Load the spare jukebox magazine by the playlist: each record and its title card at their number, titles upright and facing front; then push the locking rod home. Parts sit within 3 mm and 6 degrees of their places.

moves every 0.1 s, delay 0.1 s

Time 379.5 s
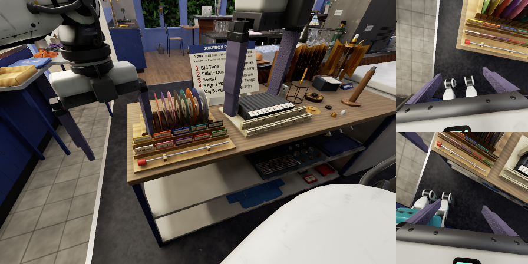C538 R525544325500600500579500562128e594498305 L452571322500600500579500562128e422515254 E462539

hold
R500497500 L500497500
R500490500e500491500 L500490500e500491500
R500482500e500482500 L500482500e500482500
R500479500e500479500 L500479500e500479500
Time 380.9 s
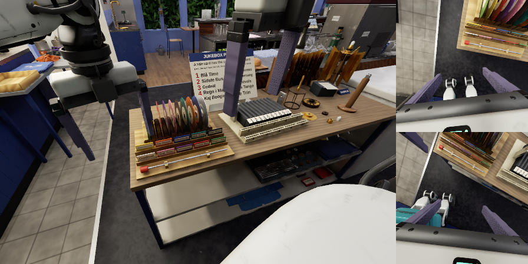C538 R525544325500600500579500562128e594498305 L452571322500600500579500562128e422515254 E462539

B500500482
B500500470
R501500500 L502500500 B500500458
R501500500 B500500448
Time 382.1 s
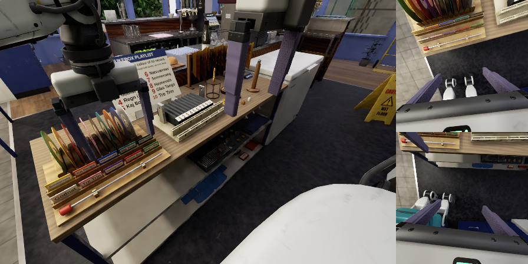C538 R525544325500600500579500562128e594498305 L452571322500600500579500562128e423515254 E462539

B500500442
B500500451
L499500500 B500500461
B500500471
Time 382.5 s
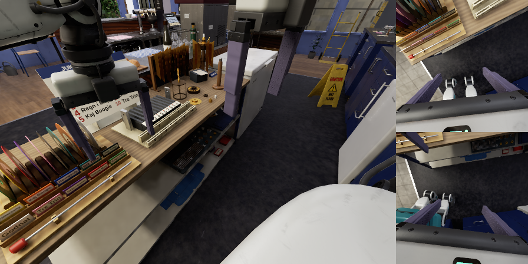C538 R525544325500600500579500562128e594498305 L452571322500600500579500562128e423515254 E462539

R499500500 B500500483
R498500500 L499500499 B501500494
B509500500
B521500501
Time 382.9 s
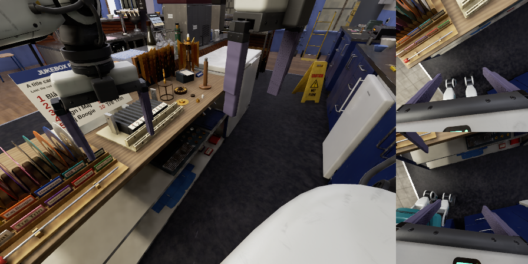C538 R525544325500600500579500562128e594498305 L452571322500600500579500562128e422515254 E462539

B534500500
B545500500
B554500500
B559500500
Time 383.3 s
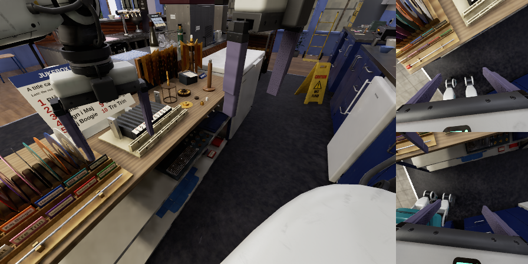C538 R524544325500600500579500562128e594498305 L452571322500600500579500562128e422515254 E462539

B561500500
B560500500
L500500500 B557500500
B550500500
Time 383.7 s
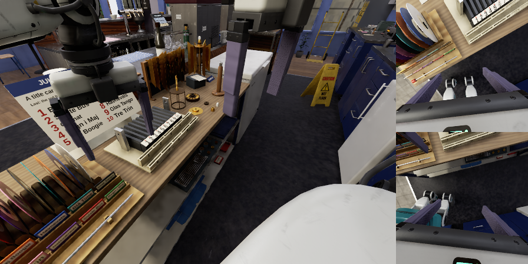C538 R525544325500600500579500562128e594498305 L452571322500600500579500562128e422515254 E462539

B541500500
B530500500
B518500500
B506500502
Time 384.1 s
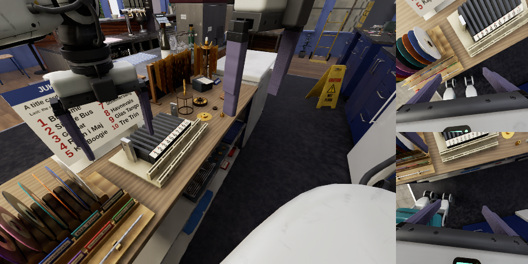C538 R525544325500600500579500562128e593498305 L452571322500600500579500562128e422515255 E462539

B500500510
B499500523
L499500500 B499500537
B500500549
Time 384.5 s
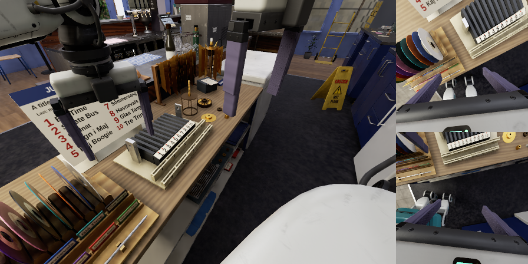C538 R524544325500600500579500562128e594498305 L452571322500600500579500562128e422515254 E462539

R499500500 L498500499 B501500559
B501500566
B500500570
B500500571
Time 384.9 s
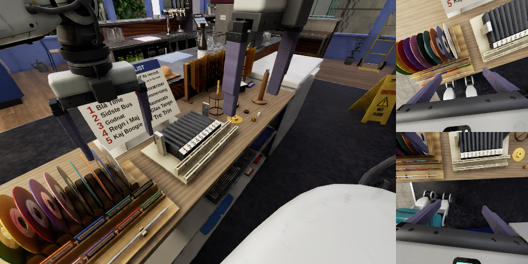C538 R524544325500600500579500562128e594498305 L451571322500600500579500562128e422515254 E462539

B500500568
B500500563
B500500555
B500500544
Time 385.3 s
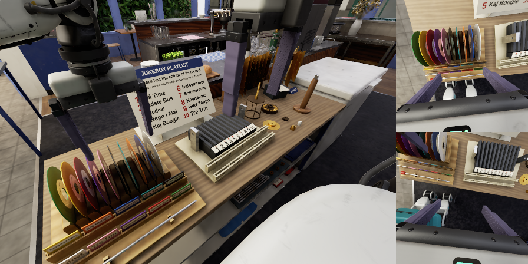C538 R524544325500600500579500562128e592498307 L452571322500600500579500562128e421515252 E462539

L501500500 B500500531
R501500500 B500500517
R502500500 L502500501
hold
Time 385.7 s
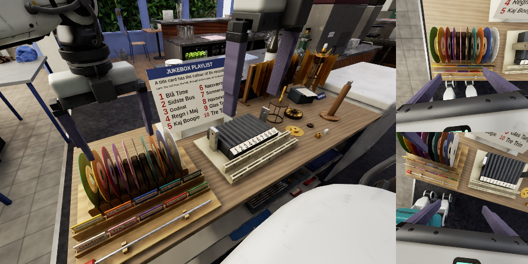C538 R524544325500600500579500562128e594498305 L452571322500600500579500562128e422515254 E462539

hold
hold
hold
E498505
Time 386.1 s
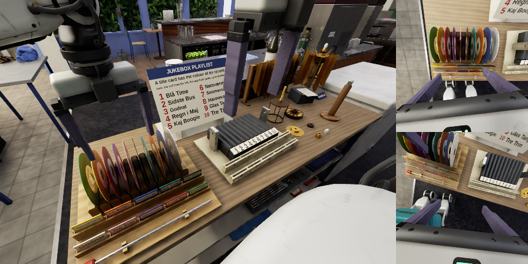C538 R525544325500600500579500562128e594498305 L452571322500600500579500562128e422515254 E462539

E494521
E489538
E488542
hold
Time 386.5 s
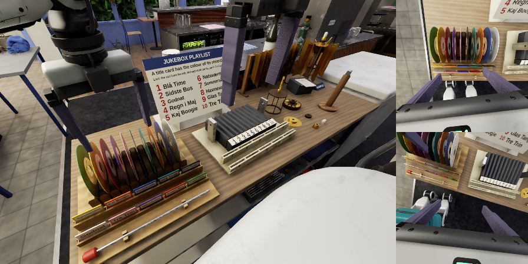C543 R523543326500600500577500563128e592496307 L450570322500600500577500564128e422514253 E461543

hold
hold
hold
hold
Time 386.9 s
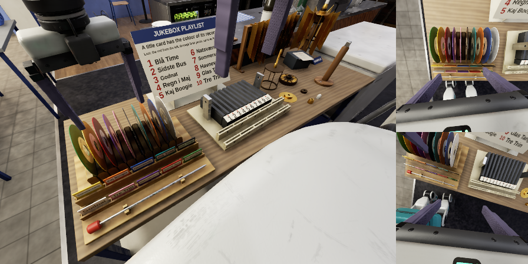C548 R520541327500600500576500566128e590495311 L447568321500600500575500566128e421512251 E459549

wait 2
L497500492
L494500482
L489500471500499500500
L486500463500498500500
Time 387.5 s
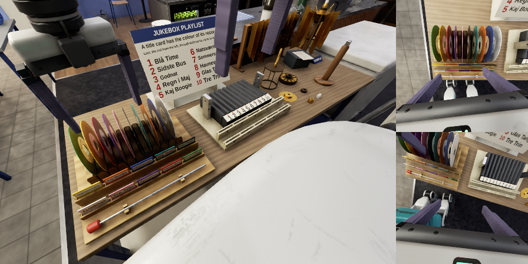C548 R520541327500600500576500566128e590495311 L446568317500600500575500566128e417511248 E459549

L484500457
L483499454499498499500
L483499453
L483500453499498500500
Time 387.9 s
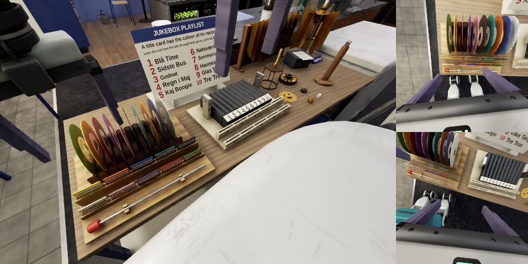C548 R520541327500600500576500566128e590495311 L440568301500600501574499567128e401510234 E459549

L483500453e476498460
L482500453498499500500e479498459
L482500453498498500500
L483500453499498500500
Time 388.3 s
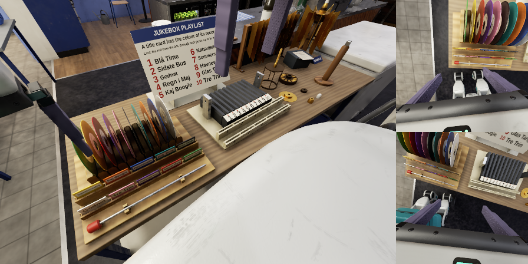C548 R520541327500600500576500566128e590495311 L433568281500600501572499569128e390509216 E459549

L483499453499498500500
L482499453
L482500454499499500500
L483500453499498500500e495510450
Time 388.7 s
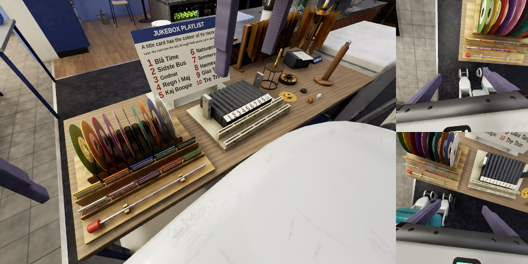C548 R520541327500600500576500566128e590495311 L424568257500600501570499571128e383513195 E459549

L483499453e499511449
L483499454498498500500e501515451
L484500456e504517453
L485500460499499500500
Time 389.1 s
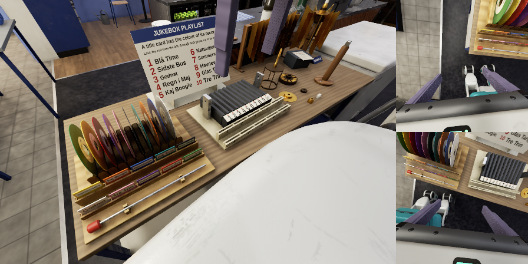C548 R520541327500600500576500566128e590495311 L417568237500600501568500573128e382519172 E459549

L488500470499499500500
L492500480
L496499490
hold
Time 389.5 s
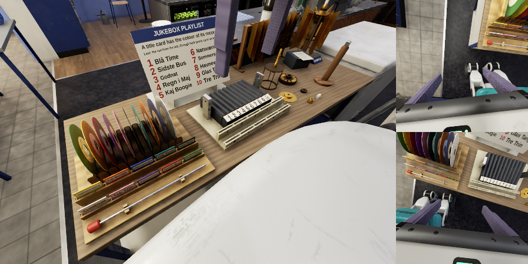C548 R520541327500600500576500566128e590495311 L412568223500600501567500574128e385526157 E459549

hold
hold
hold
R499500500500501501500
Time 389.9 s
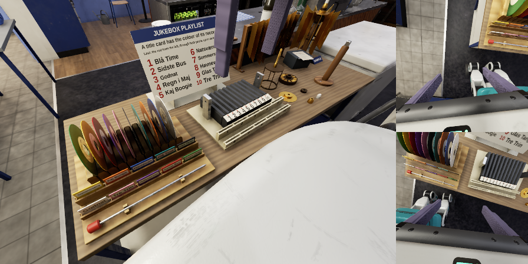C548 R520541327500600500576500566128e590495311 L411568222500600500567500574128e385526157 E459549

R498501500499503502500
R496502499498505504500
R493502498497508506500e506504498
R491502498495511508500e508505497
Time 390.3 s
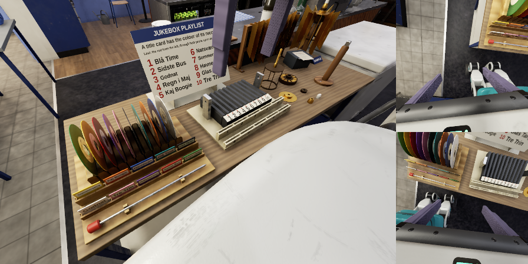C548 R519541327498600499578502563128e591496311 L411568222500600500567500574128e385526157 E459549

R488501497493514510500e510508497
R485500498492517512500e511511498
R482499498490520514500e513513498
R479497498487522516500e514516498
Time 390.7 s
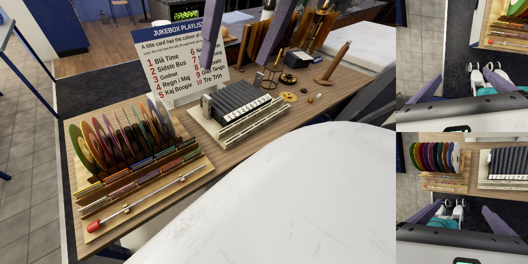C548 R514542326481598491588521543128e595499310 L411568222500600500567500574128e385526157 E459549

R477494498484524517500e514518499
R475490499481525518500e513520499
R473486501477526518500e513522500
R471481503473527519500e511524502
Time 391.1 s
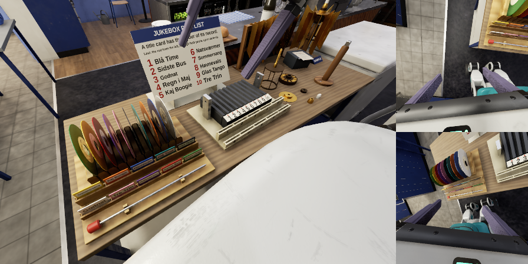C548 R503539325451585481587550501128e601506309 L411568222500600500567500574128e385526157 E459549

R470476506469527519500e511526503
R471472508465526519500e509528505
R472469511461525519500e507529506
R474466515457523518500e503528508
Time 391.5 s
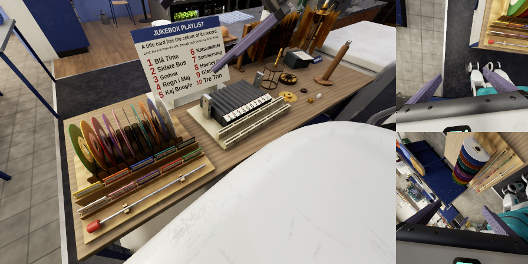C548 R492530327424560474564558449128e605517311 L411568222500600500567500574128e385526157 E459549

R476465519453520517500e500529510
R477466523449517516500e497529512
R478468527446514516500e494528514
R478472529444511514500e490524516
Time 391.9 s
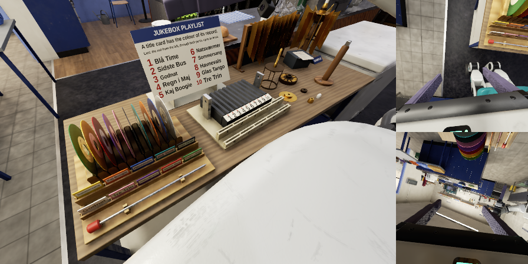C548 R479514335404514477524507403128e605530315 L411568222500600500567500574128e385526157 E459549

R477477530443508513500
R476485531442505512500e485520518
R474493531442502510500e481516518 Le501499499
R470500529442500508500e478510519 Le501499499
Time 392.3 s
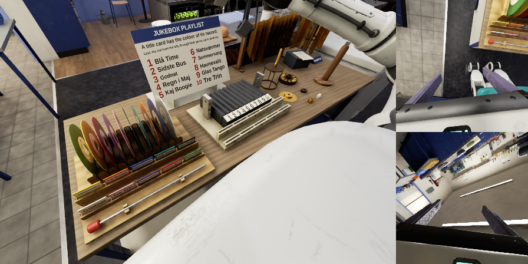C548 R469504349402480493519431430128e600541322 L411568222500600500567500574128e385526157 E459549

R465508527439499507500e475507521
R464517521444499504500
R464525516447499502500
R465530511449500501500e475498516
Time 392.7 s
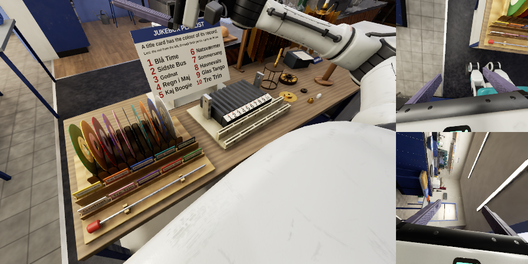C548 R455507360404474513527404508128e589543331 L411568222500600500567500574128e385525157 E459549

R466537507452502499500e474492515
R469539504455504497500e475488513 Le500501499
R474542501459506496500e476485511 Le500501499
R480544500463508495500e477483509 Le500500499
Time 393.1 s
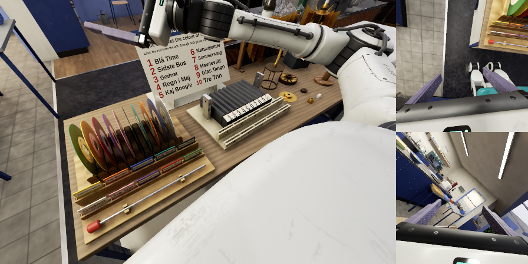C548 R439523363405492529527435571128e577541337 L411568222500600500567500574128e385525157 E459549

R486544500466510495500e477483507
R491543500470512494500e479479505
R497540501474514494500e481479504
R503536502477515494500e482479502
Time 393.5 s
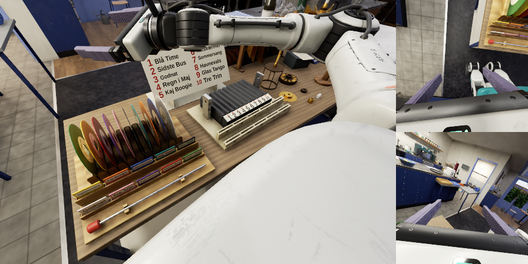C548 R432542363410517541536476590128e568533341 L411567222500600500567500574128e385525157 E459549

R508533504481515495500e486481501
R511529506485515495500e487482500
R513524506488515496500e488482499
R514520506490514497500e490484498
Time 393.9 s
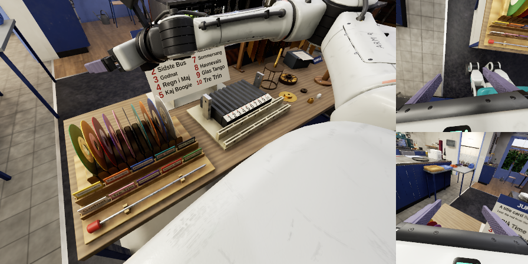C548 R435557365424538552556499583128e561525341 L411568222500600500567500574128e385525157 E459549

R514516507492512497500e492486498
R513511507494511497500e493488498
R511508505496509498500e494490498
R509507504497507499500e495492498
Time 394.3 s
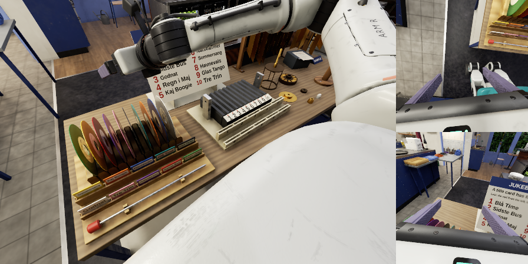C548 R442564368436548561571506570128e557519340 L411568222500600500567500574128e385525157 E459549

R506503502
R503502501500502500500
R501501501500501499500
hold
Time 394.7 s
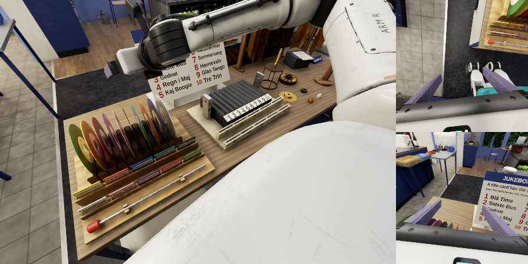C548 R444566369441550563576507565128e557517340 L411568222500600500567500574128e385525157 E459549

hold
hold
R499502492498500499460
R499505484496501497460
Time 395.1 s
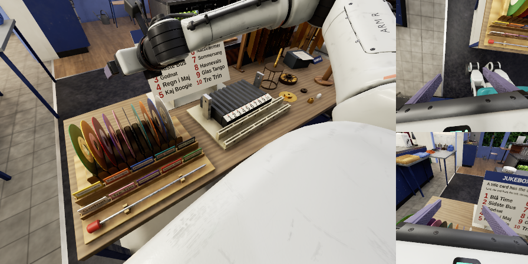C548 R444566369442550564576507564128e556517340 L411568222500600500567500574128e385525157 E459549

R498508473493502493460
R498512464490503491500
R498514459489503490460e471483495
R498514456488503489460e468483493
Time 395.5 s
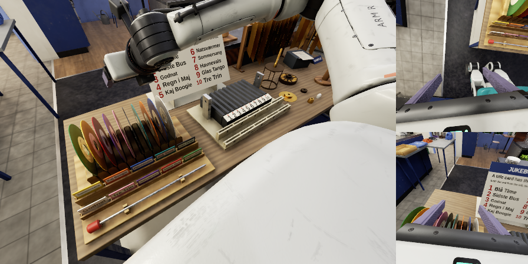C548 R444569360447559560578507562104e549513339 L411568222500600500567500574128e385525157 E459549

R498514455488503489460e467486492
R498515455488503489462
R498515458488503489500
R498515462489503490500
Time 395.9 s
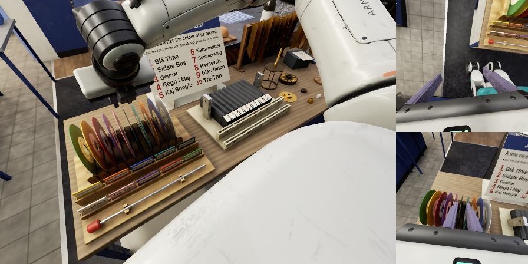C548 R443576338463579549582504557016e535507336 L411568222500600500567500574128e385525157 E459549

R497516475492502493500
R496517488495501496500
R496516498
R496513503
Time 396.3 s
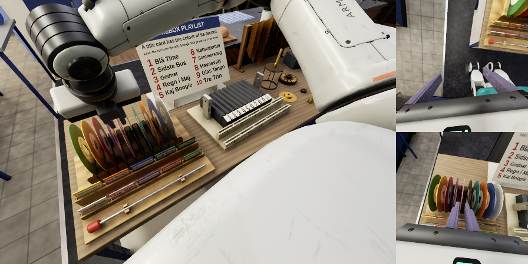C548 R442583326474588540585501553016e525508334 L411568222500600500567500574128e385525157 E459549

R498507503500500500500
hold
R500501500
hold
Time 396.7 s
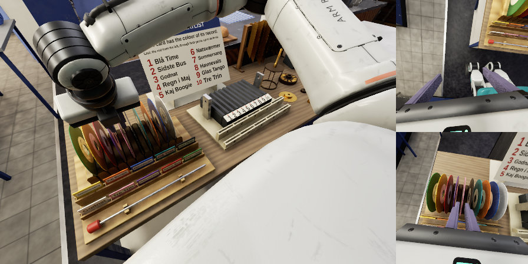C548 R441587327474588540585501553016e523510334 L411568222500600500567500574128e385525157 E459549

R500500500
hold
R499503502
R498509505e498502500
R496514507500500499500
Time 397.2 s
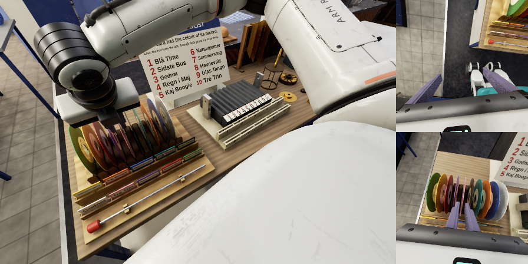C548 R441587327474588540585501553016e523511334 L411568222500600500567500574128e385525157 E459549

R495516508
R496516507
R496514506
R497510505
